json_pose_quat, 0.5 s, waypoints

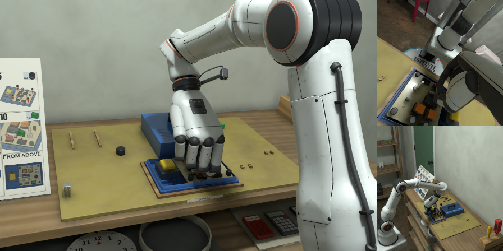R 481 -63 861, 1 -1 -100, -98 19 -1, 0, tips 25 57 153, 27 74 154, 9 63 91, -15 60 81, -31 58 74. Base. Camera -108 389 1310, 75 -52 -41, -53 -84 9
{"arm": {"position": [0.481, -0.063, 0.861], "rotation": [0.002, 0.634, -0.773, 0.007], "gripper": 0.000, "thumb": [0.025, 0.057, 0.153], "index": [0.027, 0.074, 0.154], "middle": [0.009, 0.063, 0.091], "ring": [-0.015, 0.060, 0.081], "little": [-0.031, 0.058, 0.074]}, "base": [0.000, 0.000, 0.000]}

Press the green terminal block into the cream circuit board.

{"arm": {"position": [0.480, -0.063, 0.874], "rotation": [0.002, 0.637, -0.771, 0.001], "gripper": 0.005, "thumb": [0.025, 0.047, 0.154], "index": [0.025, 0.086, 0.157], "middle": [0.009, 0.062, 0.105], "ring": [-0.014, 0.058, 0.090], "little": [-0.031, 0.056, 0.082]}}
